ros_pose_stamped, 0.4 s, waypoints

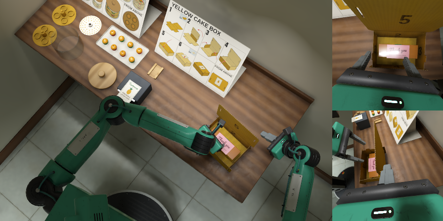R 681 -379 218, 22 74 -64, 96 -29 0, 0. L 602 -203 136, 43 -9 -90, -40 -91 -11, 90. Base. Camera 201 -279 1670, 25 19 -95, 49 -87 -5
right_pose: {position: {x: 0.6811, y: -0.3789, z: 0.2178}, orientation: {x: -0.726, y: -0.540, z: -0.340, w: 0.254}}
right_gripper: {position: 0.0000}
left_pose: {position: {x: 0.6022, y: -0.2030, z: 0.1362}, orientation: {x: -0.950, y: 0.212, z: -0.227, w: 0.005}}
left_gripper: {position: 0.0900}
base: {forward: 0.0000, left: 0.0000, turn_left: 0.000}

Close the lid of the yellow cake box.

right_pose: {position: {x: 0.6627, y: -0.3131, z: 0.2154}, orientation: {x: -0.726, y: -0.540, z: -0.341, w: 0.254}}
right_gripper: {position: 0.0001}
left_pose: {position: {x: 0.5904, y: -0.1043, z: 0.1620}, orientation: {x: -0.914, y: 0.312, z: -0.252, w: 0.062}}
left_gripper: {position: 0.0780}
